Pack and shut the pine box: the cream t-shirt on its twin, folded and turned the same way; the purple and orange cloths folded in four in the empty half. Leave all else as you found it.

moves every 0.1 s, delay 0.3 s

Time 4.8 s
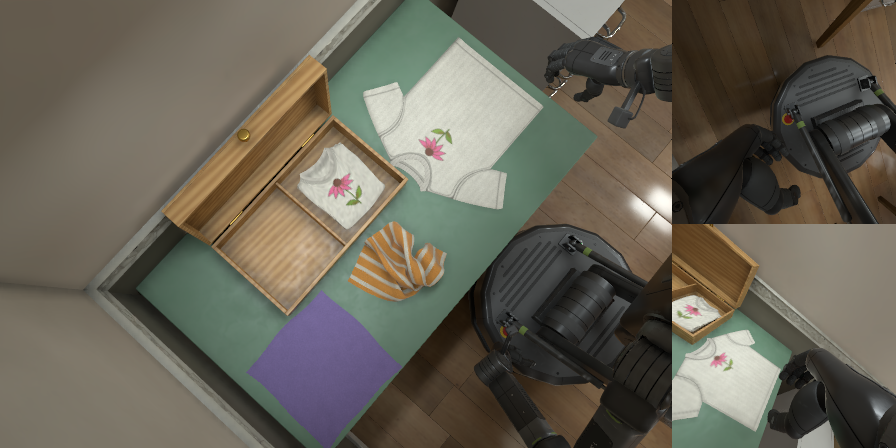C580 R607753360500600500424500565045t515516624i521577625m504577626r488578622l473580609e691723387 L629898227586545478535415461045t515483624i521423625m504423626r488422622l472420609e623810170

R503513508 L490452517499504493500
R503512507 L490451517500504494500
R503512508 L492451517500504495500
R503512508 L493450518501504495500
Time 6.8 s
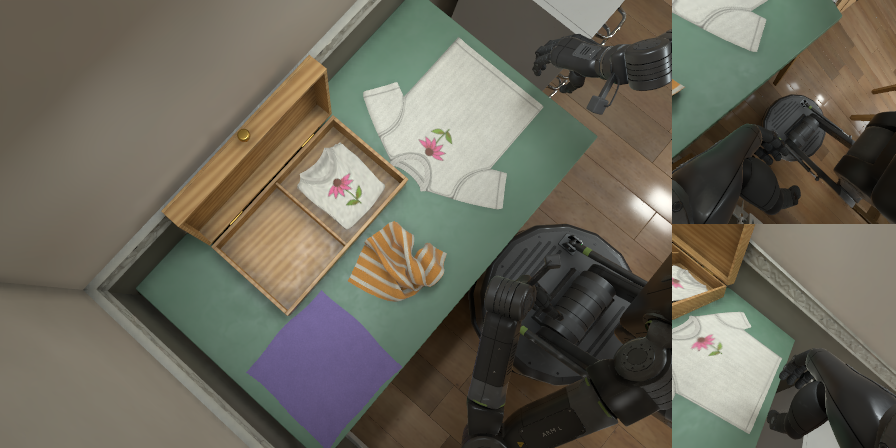C580 R611779375500600500424500565046t515516624i521577625m504577625r488578622l473580609e702739394 L614804262572554457519424437046t515483624i521423625m504423625r488422622l472420609e570786197

R503510506 L481486537509496514500e487485530
R503510506 L480488538508495514500e489487530
R503510505 L479490539508495514500e490484527
R502509505 L479492539508495514500e492485526
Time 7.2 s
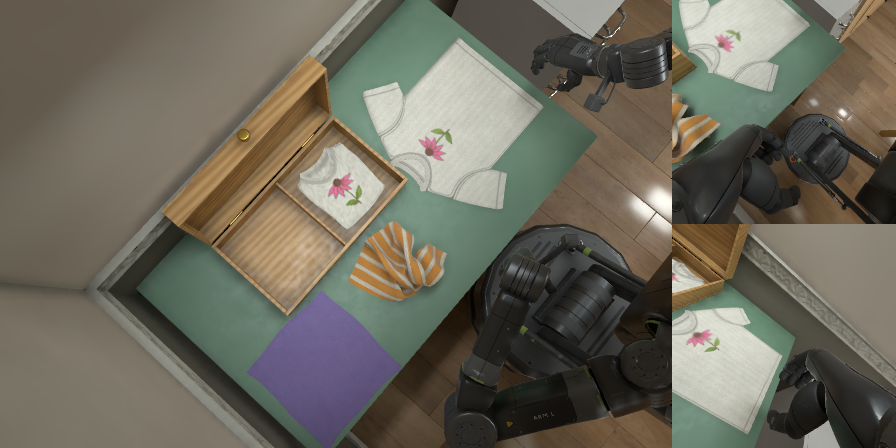C580 R612784378500600500424500565046t515516624i521577625m504577625r488578622l473580609e704741395 L607797277560572465533438429046t515483624i521423625m504423625r488422622l472420609e563779209

R502508505 L478493537508494514500
R503508504 L477495536507494513500
R503507504 L476496534506494513500
R502506503 L476497533506494513500
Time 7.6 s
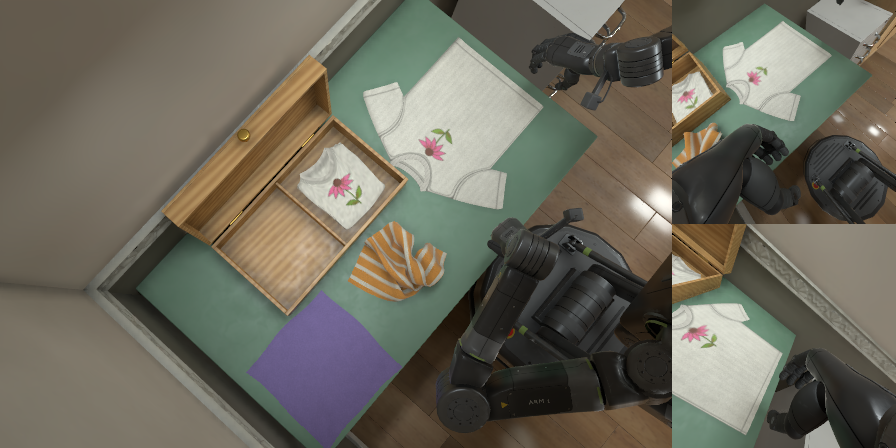C580 R613789380500600500424500565046t515516624i521577625m504577625r488578622l473580609e705743395 L597794293547585477549453426046t515483624i521423625m504423625r488422622l472420609e560774220

R502505503 L475498531506494513500
R502505503 L475499529506495513500
R502505503 L475500527505495513500
R501504502 L475501525505495512500
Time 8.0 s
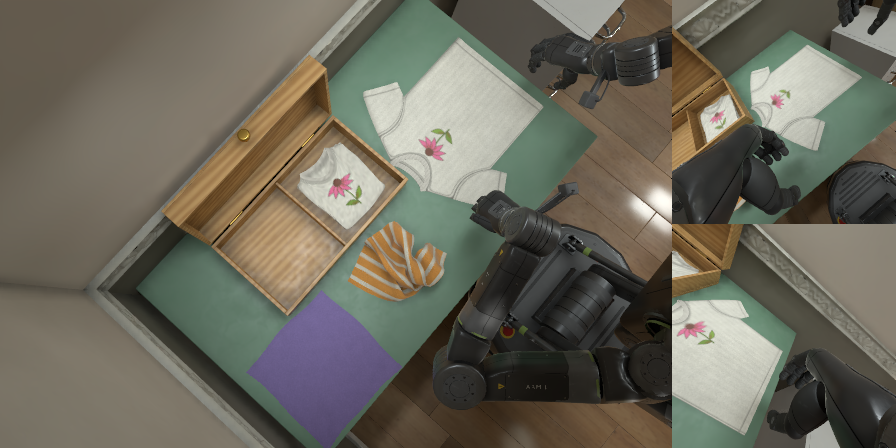C580 R613792382500600500424500565046t515516624i521577625m504577625r488578622l473580609e707745396 L586793307532594488562469428046t515483624i521423625m504423625r488422622l472420609e559773229

R501503501 L476501523504495512500
R501501501 L476501521504496512500
R501501500 L477500519503496512500
L479501516503497511500
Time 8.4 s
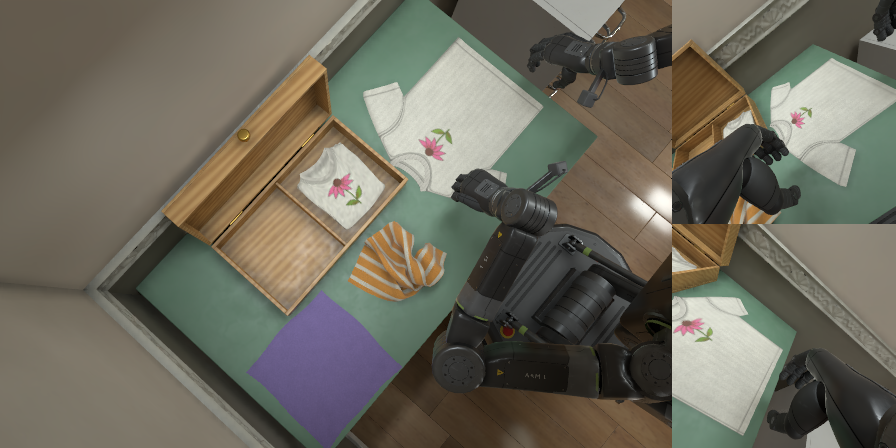C580 R614794383500600500424500565046t515516624i521577625m504577625r488578622l473580609e707746396 L575794319516599495571485431046t515483624i521423625m504423625r488422622l472420609e559772236

L487500510502498507500
hold
hold
hold
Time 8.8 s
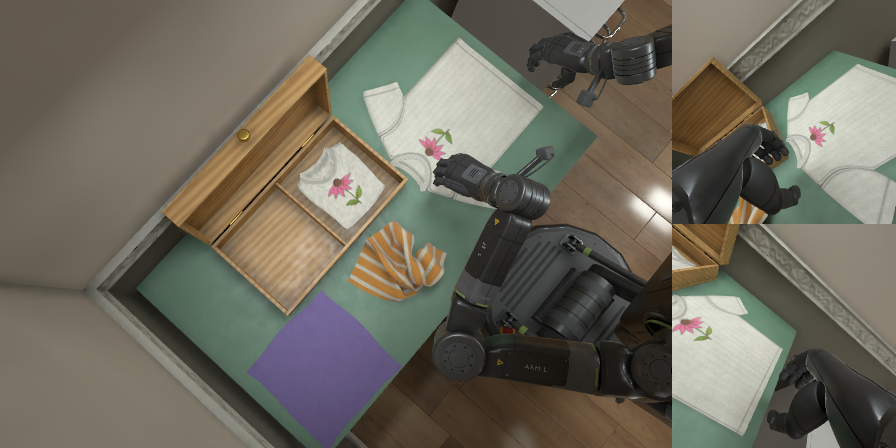C580 R614795384500600500424500565046t515516624i521577625m504577625r488578622l473580609e707747396 L565795326501600499575499434046t515483624i521423625m504423625r488422622l472420609e559772239

hold
hold
R501498499
L501499498
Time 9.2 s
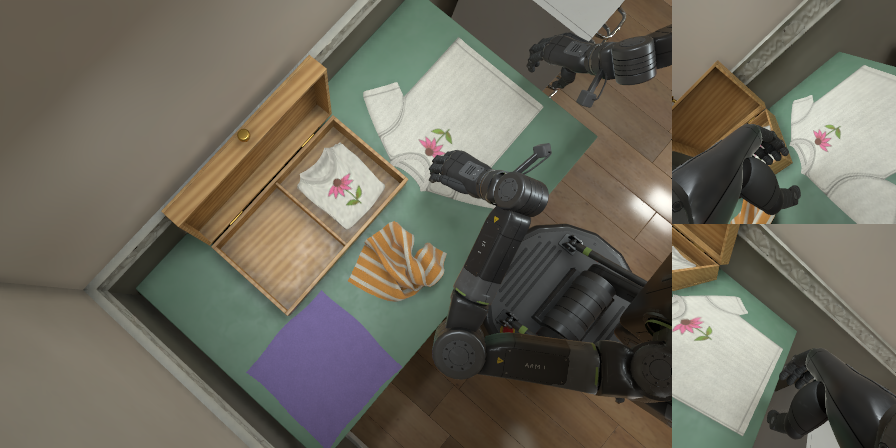C580 R614795384500600500424500565046t515516624i521577625m504577625r488578622l473580609e707747396 L565795327500600500576500435046t515483624i521423625m504423625r488422622l472420609e559772239

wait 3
R500502500 L500502500
R500507500 L500507500
R499514500 L500514501e500504497
R499520500 L499520501
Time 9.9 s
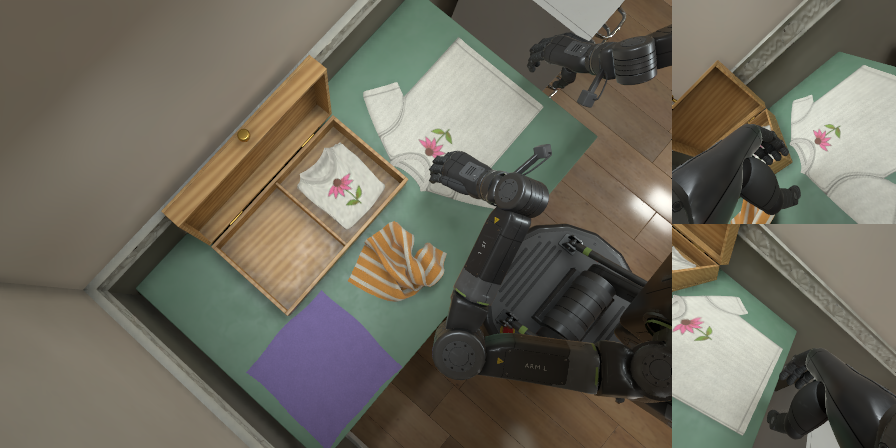C580 R614794384500600500424500565046t515516624i521577625m504577625r488578622l473580609e708747396 L565795326500600500576500435046t515483624i521423625m504423625r488422622l472420609e559772239

R498526501 L498526502
R498530502 L498530502
R498533502e495512500 L498533502
R498534502 L498534502
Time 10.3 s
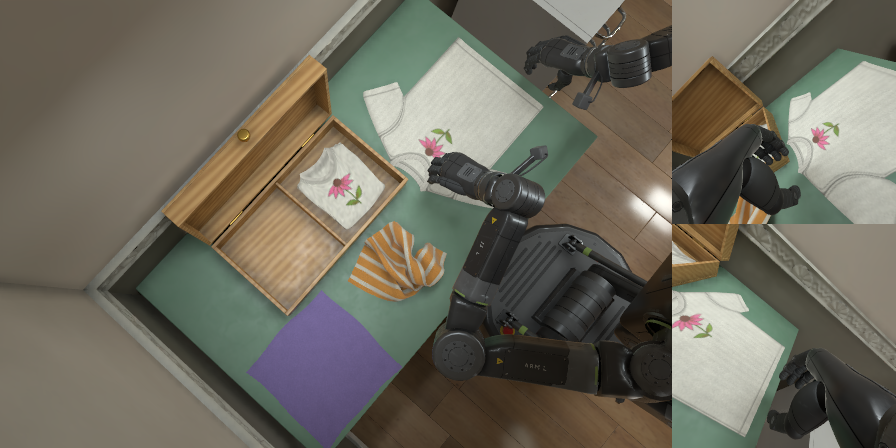C580 R614801384500600500424500565046t515516624i521577625m504577625r488578622l473580609e707750396 L564801327500600500576500435046t515483624i521423625m504423625r488422622l472420609e560775238

R498533501 L498533502
R498532501 L499532502
R499529500 L500529501
R500524500 L500524500
